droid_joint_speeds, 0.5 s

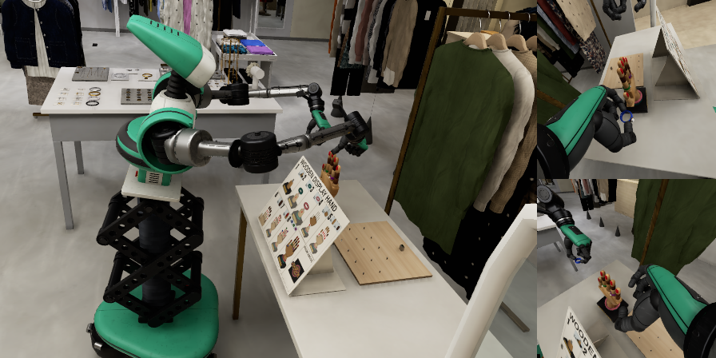R joints 114 38 -99 68 133 -61 -2, 610 -94 326, -30 42 -86, 82 57 -1, 26, tips 16 19 106, 16 75 108, 6 44 74, -10 40 66, -21 39 59. L joints 85 41 -63 69 107 -82 -26, 578 167 231, -29 -15 -94, -53 84 3, 10, tips 17 -29 106, 18 -66 108, 6 -43 68, -10 -41 60, -21 -40 55. Torso joints 230. Base. Camera 144 -1399 937, 15 86 -48, 99 -12 10

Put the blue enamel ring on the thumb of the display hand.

[0.00, 0.00, 0.00, 0.00, 0.00, 0.00, 0.00, 0.74, 0.000, 0.000, 0.000, 0.000, 0.000, 0.000, 0.000, 0.000, 0.000, 0.000, 0.000, 0.000, 0.000, 0.000, 0.000, 0.02, -0.10, -0.21, 0.18, -0.40, 0.54, 0.88, 1.00, 0.000, 0.000, 0.000, -0.001, 0.002, -0.001, 0.000, -0.002, -0.002, 0.000, 0.000, -0.002, -0.001, -0.002, -0.002, 0.000, 0.000, 0.000, 0.000]
